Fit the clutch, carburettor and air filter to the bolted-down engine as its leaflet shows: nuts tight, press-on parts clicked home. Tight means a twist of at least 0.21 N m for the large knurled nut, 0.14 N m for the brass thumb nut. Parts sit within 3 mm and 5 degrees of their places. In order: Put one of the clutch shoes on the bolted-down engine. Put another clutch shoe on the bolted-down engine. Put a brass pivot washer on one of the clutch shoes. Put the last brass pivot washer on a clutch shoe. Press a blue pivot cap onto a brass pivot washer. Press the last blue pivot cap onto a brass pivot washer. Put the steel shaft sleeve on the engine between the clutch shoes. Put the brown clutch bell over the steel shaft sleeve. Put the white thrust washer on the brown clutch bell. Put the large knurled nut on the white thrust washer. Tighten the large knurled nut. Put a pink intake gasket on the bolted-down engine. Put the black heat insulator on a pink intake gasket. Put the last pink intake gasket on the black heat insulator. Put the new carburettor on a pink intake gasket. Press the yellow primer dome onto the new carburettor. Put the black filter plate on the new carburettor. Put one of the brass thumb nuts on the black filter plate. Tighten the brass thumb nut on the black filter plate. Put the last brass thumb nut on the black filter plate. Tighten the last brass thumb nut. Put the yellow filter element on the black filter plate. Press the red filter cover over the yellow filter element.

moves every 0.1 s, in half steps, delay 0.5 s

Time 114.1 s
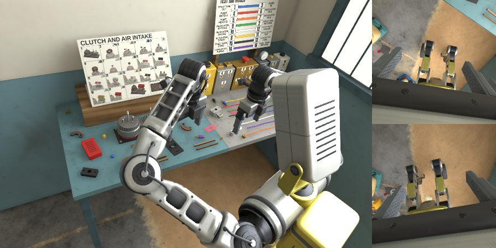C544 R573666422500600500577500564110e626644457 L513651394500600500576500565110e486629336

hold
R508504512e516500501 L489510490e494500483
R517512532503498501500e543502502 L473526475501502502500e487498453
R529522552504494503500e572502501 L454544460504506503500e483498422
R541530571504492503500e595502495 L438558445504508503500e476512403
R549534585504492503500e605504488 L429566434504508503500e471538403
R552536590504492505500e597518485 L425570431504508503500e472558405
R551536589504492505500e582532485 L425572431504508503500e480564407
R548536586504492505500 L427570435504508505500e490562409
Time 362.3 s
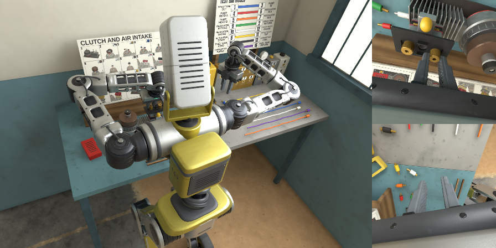C544 R568687504500600500569500428027e626661473 L479702485483591537409500458018e420652440

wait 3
L500500500500500500514
L500500500500500500510
hold
hold
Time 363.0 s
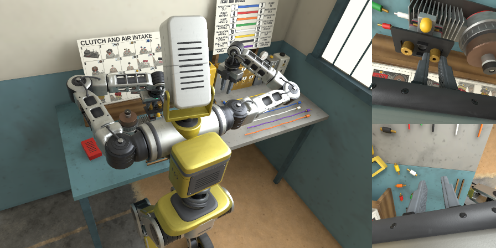C544 R568687504500600500569500428027e626662473 L479703485483591537409500458018e420652440

L500496500497500499500
L500480500489502496500
L502464499480504492500
L504462498464508486500
L505472496454510482500
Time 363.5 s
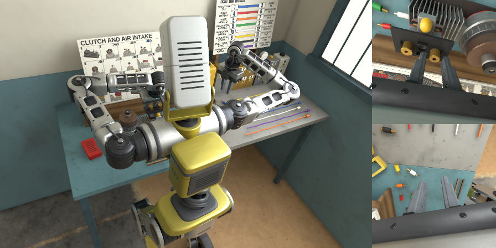C544 R568687504500600500569500428027e626661473 L479703485483591537409500458028e420652440

L505494496458508482500
L503512496472506487500
L501510497486504493500
L499504498
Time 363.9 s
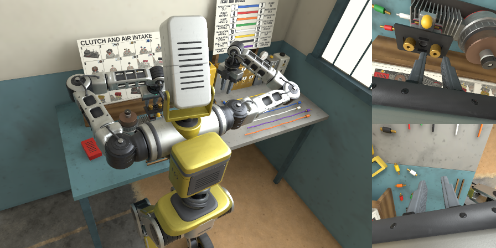C544 R568687504500600500569500428027e626661473 L479698484486594530409500459028e420651440

hold
hold
L498514501501500502500
L498526501
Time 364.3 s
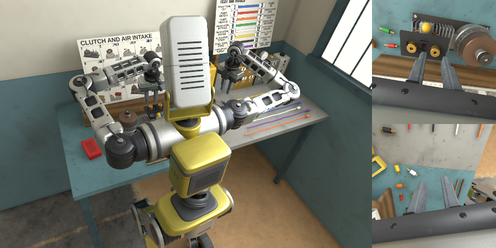C544 R568687504500600500569500428027e626661473 L480696484500600502406500465028e422653442

L498532501
L498530501
L500518500
L500504500
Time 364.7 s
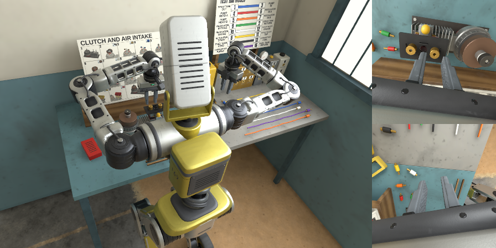C544 R568687504500600500569500428027e626661473 L480697483500600500406500466028e422654442

L500500500
L500500500500500500472
hold
hold
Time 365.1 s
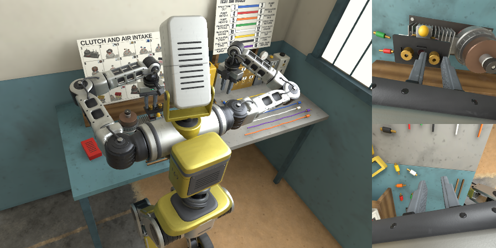C544 R568687504500600500569500428027e626661473 L479703484500600500406500466028e422657442

hold
hold
hold
L500502500500544500500
L500502500500588500500
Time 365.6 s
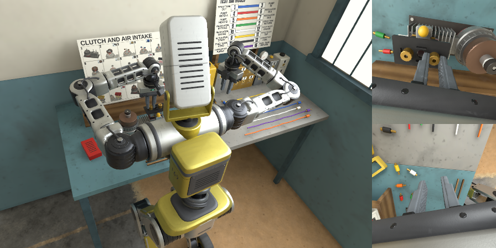C544 R568687504500600500569500428027e626661473 L480704484500600500406500466018e422657442

L500502500500604500500
L500504500498606501500
L498504501498606501500
L498504501500606500500
L498504501500606500500
L498504501500606500500
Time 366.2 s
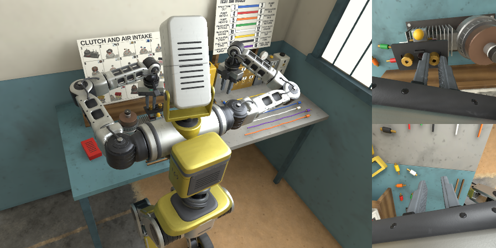C544 R568687504500600500569500428027e626661473 L480704484500600500400500497017e422658442

L498504501500606500500
L496504502498606501500
L496504502498604501500
L496504502500604500500
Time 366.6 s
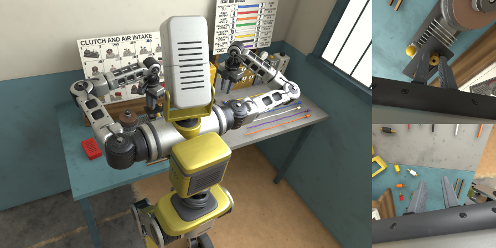C544 R568687504500600500569500428027e626661473 L480704484499600500429500570017e422659442

L497504504500606500500
L497504504500606500500
L497504504500606500500
L497504504500606500500
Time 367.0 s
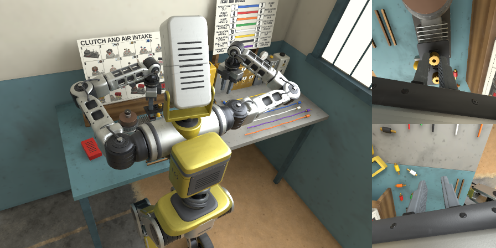C544 R568687504500600500569500428027e626661473 L480704483500600500502500600018e422660442

L497504504500604500500
L497504504501604502500
L500504504501606502500
L500504504500598500514
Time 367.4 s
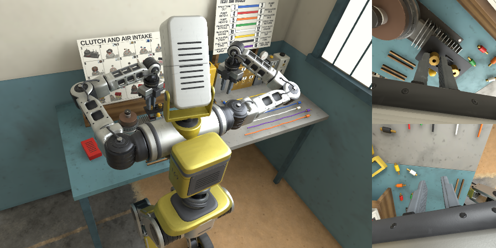C544 R568687504500600500569500428027e626661473 L480704483500600500573500568017e422661442

L500504504500560500508
L499502503500522500500
hold
L500498500500492500500
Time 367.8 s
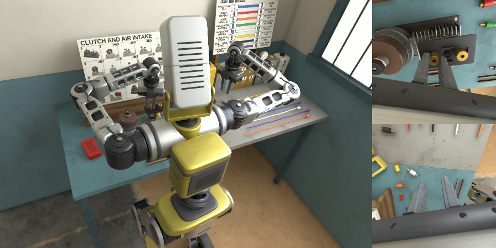C544 R568687504500600500569500428027e626661473 L480704483500600500600500495017e422661442

L500498500500452500500
L500496500502408499500
L500498500502390499500
L500500500500386500500
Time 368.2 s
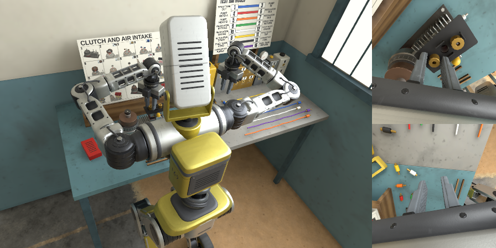C544 R568687504500600500569500428027e626662473 L480704484499600500587500450025e422662442

L500500500500386500500
L500500500500386500500
L500500500500386500500
L500500500500386500500
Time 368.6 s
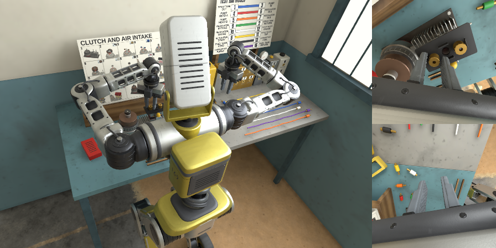C544 R568687504500600500569500428027e626661473 L480704484500600500599500483026e422661442

L500500500500388500500
L500500500500388500500
L500500500501386502500
L500500500501386502500
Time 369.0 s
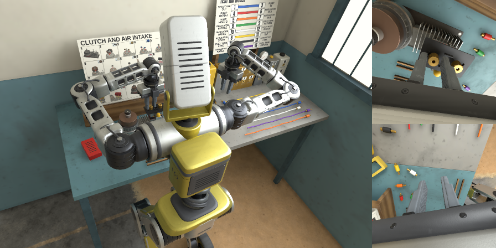C544 R568687504500600500569500428027e626661473 L480704484500600500577500564026e422660442

L500500500502386499500
L500500500502386499500
L500500500500386500500
L500500500500386500500
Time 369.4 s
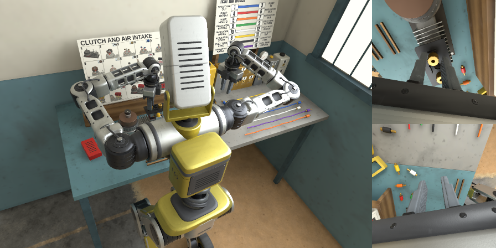C544 R568687504500600500569500428027e626661473 L480704484500600500502500600026e422660442

L500500500502386499500
L500500500502388499500
L500500500500388500500
L500500500500386500500
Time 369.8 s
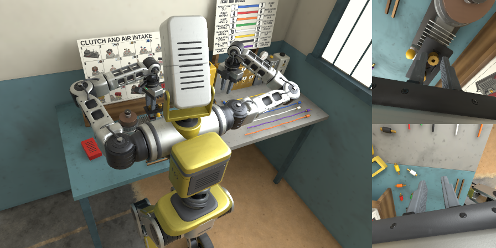C544 R568687504500600500569500428027e626661473 L479704484499600500425500566026e422659442

L500500500500386500500
L500500500500394500500
L500500500500434500500
hold
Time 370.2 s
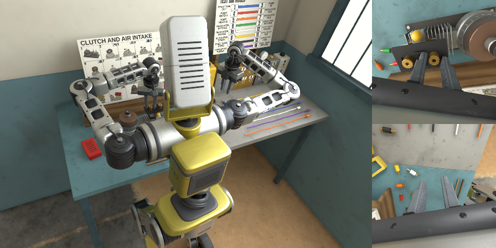C544 R568687504500600500569500428027e626661473 L480704484500600500400500497026e422658442

L500500500500496500500
hold
hold
L500500500500502500474
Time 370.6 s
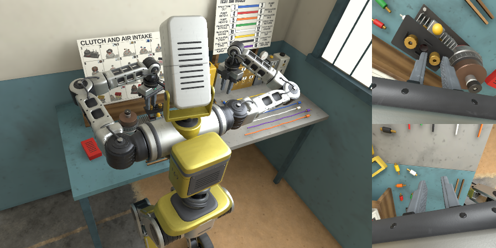C544 R568687504500600500569500428027e626661473 L479704484500600500444500417026e422656441

hold
hold
L501500502500500500500
L501500502500508500500
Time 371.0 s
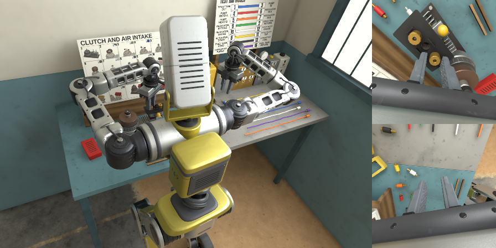C544 R568687504500600500569500428027e626661473 L480704484500600500453500412025e422656441

L500500500500548500500
L500500500500592500500
L500500500500610500500
L500500500500612500500
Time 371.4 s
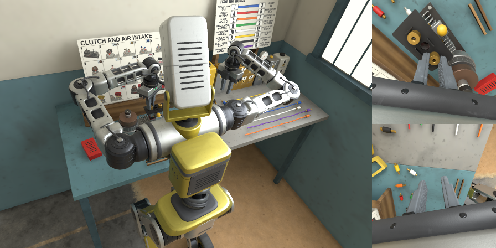C544 R568687504500600500569500428027e626661473 L479704484500600500452500412018e422656441

L500500500500614500500
L500500500498614501500
L500500500498614501500
L499500498500614500500
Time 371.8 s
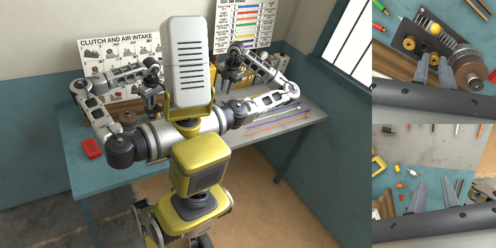C544 R568687504500600500569500428027e626661473 L479704484499600500424500434018e422657442

L499500498499614498500
L497500499498614501500
L497500499498614501500
L498500501500614500500
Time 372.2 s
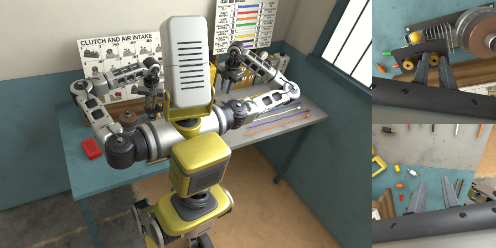C544 R568687504500600500569500428027e626661473 L480704484499600500401499514018e422658442

L498500501500612500500
L498500501500612500500
L496500502500614500500
L496500502498614501500
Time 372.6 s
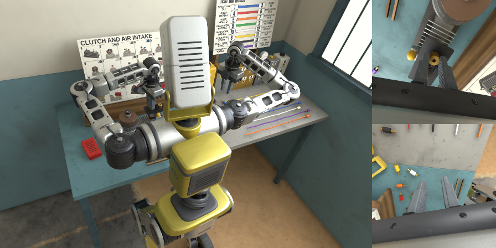C544 R568687504500600500569500428027e626661473 L480704484500600500447500585018e422659442

L496500502500614500500
L497500504500614500500
L499500503500612500500
L499500503500612500500
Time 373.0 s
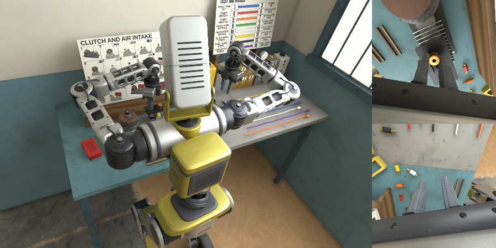C544 R568687504500600500569500428027e626661473 L480704483500600500519500598018e422660442

L499500503500614500500
L499500503500606500514
L499500503502566499508
hold
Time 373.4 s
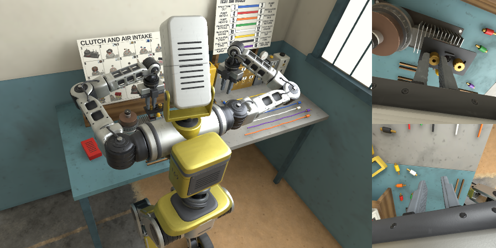C544 R568687504500600500569500428027e626661473 L480704483500600499592500539018e422661442

L500500500500504500500
L500500500500492500500
L500500500500452500500
L500500500500408500500
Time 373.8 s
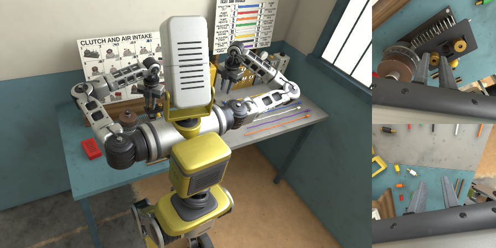C544 R568687504500600500569500428027e626661473 L479704483499600499591500458019e422662442

L500500500500390500500
L500500500500388500500
L500500500500386500500
L501500502500386500500
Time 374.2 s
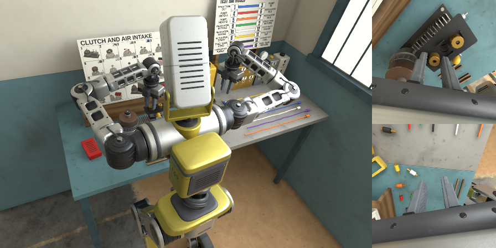C544 R568687504500600500569500428027e626661473 L479704484500600500587500451026e422662442

L501500502500386500500
L500500500501386502500
L499500498501386502500
L500500500502386499500
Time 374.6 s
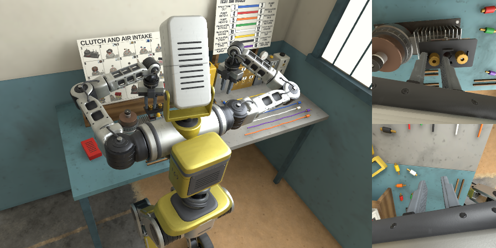C544 R568687504500600500569500428027e626661473 L479704483500600500599500514026e422661442

L500500500502386499500
L500500500500388500500
L500500500500388500500
L500500500500386500500
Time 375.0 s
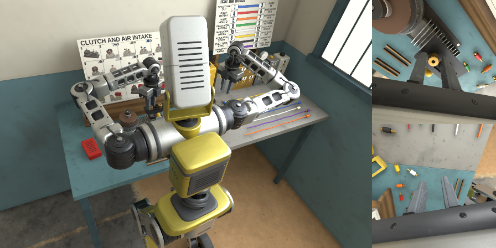C544 R568687504500600500569500428027e626661473 L479704484499600500544501590026e422660442

L500500500500386500500
L500500500500386500500
L500500500500386500500
L500500500501386502500
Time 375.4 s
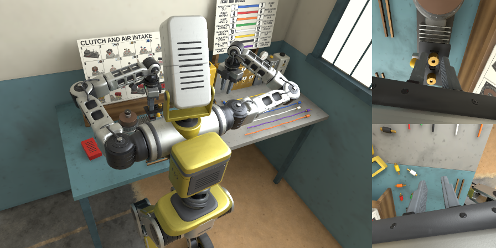C544 R568687504500600500569500428027e626661473 L479704484500600500471500596026e422660442

L500500500501386502500
L502500499500388500500
L500500500500388500500
L500500500500394500500
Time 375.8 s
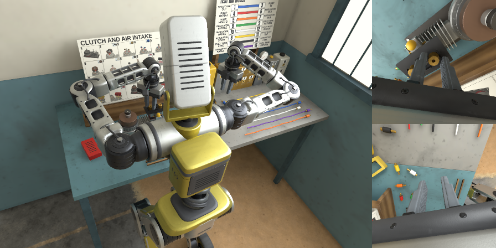C544 R568687504500600500569500428027e626661473 L479704484500600500408500540026e422659442

L500500500500434500500
L500500500500476500500
hold
hold
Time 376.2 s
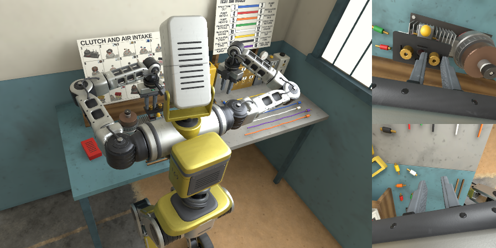C544 R568687504500600500569500428027e626661473 L480704484500600500415499447026e422657442

L500500500500502500474
hold
hold
hold
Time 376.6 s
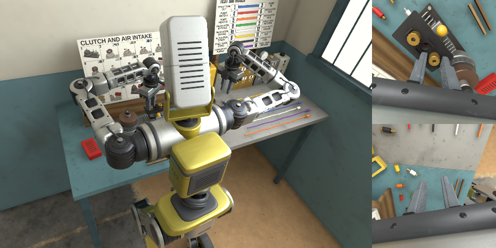C544 R568687504500600500569500428027e626661473 L480704484500600500452500412026e422657442

L500500500500508500500
L500500500500548500500
L500498500502590499500
L500498500502610499500
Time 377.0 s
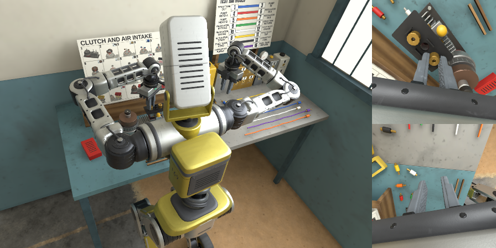C544 R568687504500600500569500428027e626661473 L479704483500600500452499412018e422657442

L500500500500614500500
L500500500500614500500
L500500500500614500500
L500500500500614500500
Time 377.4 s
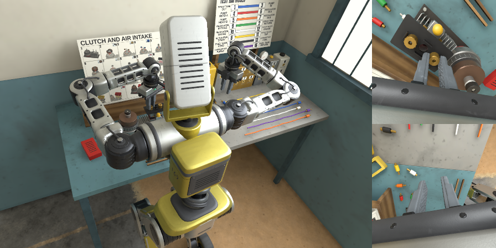C544 R568687504500600500569500428027e626661473 L479704483500600500431500427018e422657442

L500500500500612500500
L498500501500612500500
L498500501500614500500
L498500501500614500500
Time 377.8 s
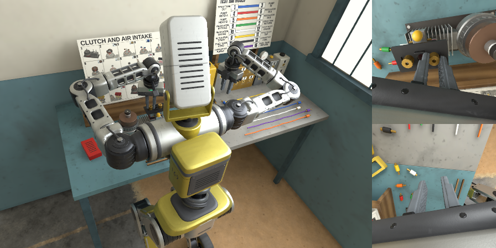C544 R568687504500600500569500428027e626661473 L480704484500600500400500504018e422658442

L498500501500614500500
L498500501500614500500
L498500501500612500500
L498500501501612502500
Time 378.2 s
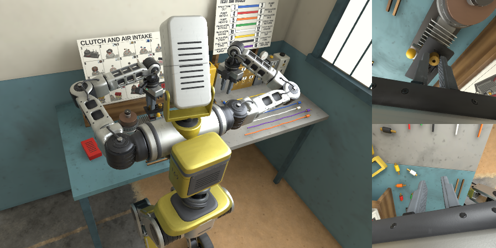C544 R568687504500600500569500428027e626661473 L480704483500600500438500578018e422659442

L498500501501614502500
L498500501500614500500
L499500503500614500500
L499500503500614500500
